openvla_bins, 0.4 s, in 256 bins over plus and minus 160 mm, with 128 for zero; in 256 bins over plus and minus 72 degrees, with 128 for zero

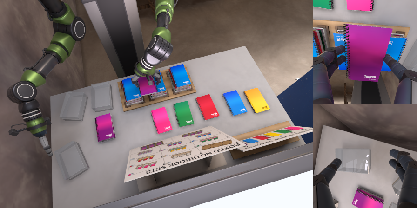R -465 162 747, -14 71 69, -60 -62 51, 102, tips 0 -60 146, 12 59 147, -12 59 146. L -45 -103 868, 4 40 91, -97 24 -6, 78, tips 0 47 145, 12 -48 147, -12 -48 147. Base. Camera 881, -6 -40 -91

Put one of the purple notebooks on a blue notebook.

128 128 128 128 128 128 207 128 128 128 128 128 128 128 128 128 145 120 156 128 128 127 127 128 128 128 128 128 128 128 128 128 128 128 128
